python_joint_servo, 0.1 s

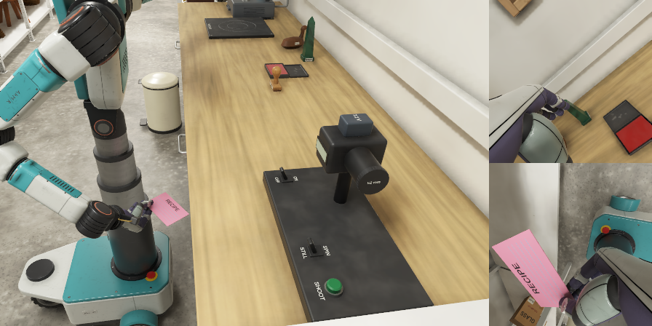R joints -53 2 20 109 84 -63 66, 108 -166 649, 53 85 1, 0 1 -100, 0, tips 16 42 121, 21 55 121, 4 54 123, -12 50 120, -28 52 107. L joints 85 62 -45 105 71 -97 34, 534 324 1155, 0 0 -100, -100 0 0, 93, tips 15 10 122, 21 -103 119, 4 -105 123, -13 -106 119, -28 -102 98. Torso joints 368. Camera 237 -1065 1431, 14 80 -58, 99 -16 2
right.servo_j([-0.923, 0.041, 0.344, 1.900, 1.474, -1.099, 1.145])
right.gripper.move(0.000)
right.move_thumb(0.016, 0.042, 0.121)
right.move_index(0.021, 0.055, 0.121)
right.move_middle(0.004, 0.054, 0.123)
right.move_ring(-0.012, 0.050, 0.120)
right.move_little(-0.028, 0.052, 0.107)
left.servo_j([1.485, 1.086, -0.786, 1.837, 1.247, -1.692, 0.589])
left.gripper.move(0.093)
left.move_thumb(0.015, 0.010, 0.122)
left.move_index(0.021, -0.103, 0.119)
left.move_middle(0.004, -0.105, 0.123)
left.move_ring(-0.013, -0.106, 0.119)
left.move_little(-0.028, -0.102, 0.098)
torso.move(0.368)

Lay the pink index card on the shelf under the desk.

right.servo_j([-0.848, 0.114, 0.186, 1.815, 1.477, -0.903, 1.186])
right.move_thumb(0.018, 0.060, 0.113)
right.move_index(0.020, 0.042, 0.116)
right.move_middle(0.005, 0.048, 0.120)
right.move_little(-0.028, 0.053, 0.107)
left.servo_j([1.487, 1.085, -0.786, 1.836, 1.247, -1.694, 0.589])
torso.move(0.367)
